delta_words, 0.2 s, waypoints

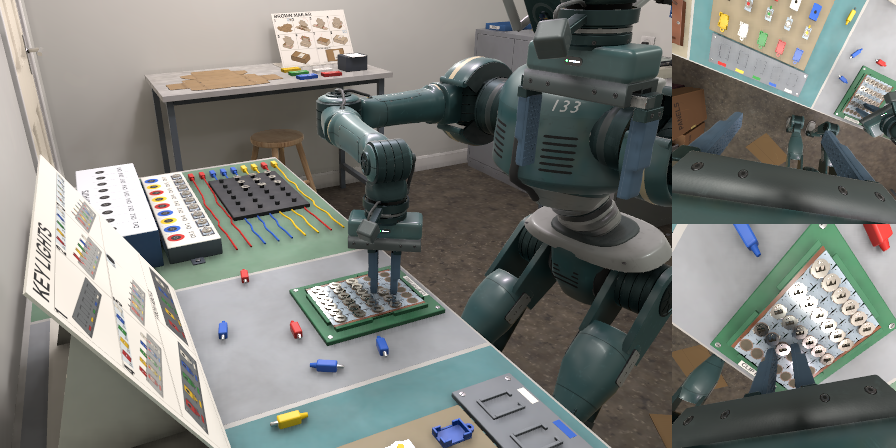R 65 473 810, -1 100 0, -99 -1 15, 20. L 233 193 552, 0 100 0, -54 0 84, 110. Base. Camera 501, -1 41 91, 100 3 0

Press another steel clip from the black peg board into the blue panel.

R right 1 down 2 cw 1 open 2 L right 0 B501500500
